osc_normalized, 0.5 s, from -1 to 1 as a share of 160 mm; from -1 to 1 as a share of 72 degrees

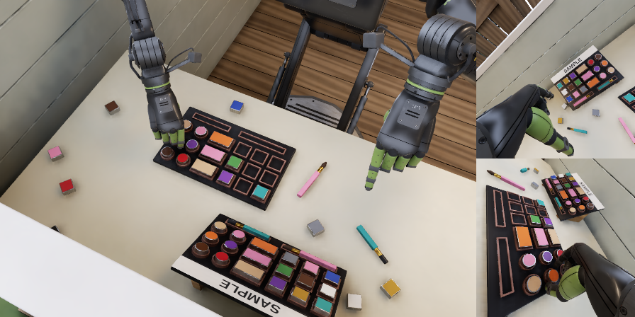R 509 -200 29, 1 0 -100, 70 71 1, 21, tips 15 22 124, 15 72 125, 6 43 74, -10 40 66, -22 39 59. L 529 262 293, 0 0 -100, -100 0 0, 72, tips 15 12 123, 16 -105 124, 6 -43 75, -10 -40 67, -22 -39 61. Base. Camera 1008 226 965, -47 -24 -85, -45 89 0

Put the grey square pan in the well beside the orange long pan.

[-0.006, -0.013, 0.166, 0.000, 0.000, 0.000, 0.50, 0.005, -0.028, 0.000, 0.002, 0.022, 0.000, 0.000, 0.000, 0.000, 0.000, 0.000, 0.000, 0.000, 0.000, 0.000, 0.071, -0.091, -0.318, 0.001, 0.002, -0.121, 0.24, 0.001, -0.152, 0.008, -0.001, 0.157, 0.006, 0.000, 0.000, 0.000, 0.000, 0.000, 0.000, 0.000, 0.000, 0.000, 0.000, 0.000, 0.000]
